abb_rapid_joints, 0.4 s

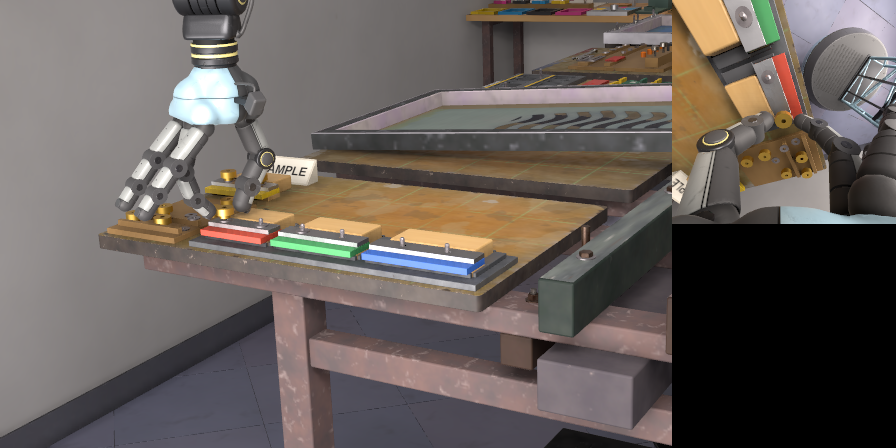R joints 27 32 52 137 -48 34 -136, 466 133 59, -3 0 -100, -94 -34 3, 27, tips 0 -27 176, 30 125 157, 0 24 178, -30 124 157. Torso joints 589. Base. Camera 295 -1281 431, 21 94 -28, 97 -24 -6
MoveAbsJ [27.2,32.0,52.1,136.7,-48.0,33.7,-136.5], vmax, fine, tool0;
g_MoveTo 27.0;
Set_thumb [0.0,-26.6,176.3];
Set_index [30.3,125.0,156.6];
Set_middle [0.0,23.7,178.4];
Set_ring [-30.3,124.3,157.2];
Set_torso [588.6];
Set_base [0.0,0.0,0.0];

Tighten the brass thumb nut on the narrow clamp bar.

MoveAbsJ [28.5,33.0,54.0,136.8,-50.4,34.8,-144.1], vmax, fine, tool0;
g_MoveTo 27.4;
Set_thumb [0.0,-26.7,176.2];
Set_index [30.3,125.3,156.9];
Set_middle [0.0,23.6,178.4];
Set_ring [-30.3,124.2,157.4];
Set_base [0.1,0.0,0.0];
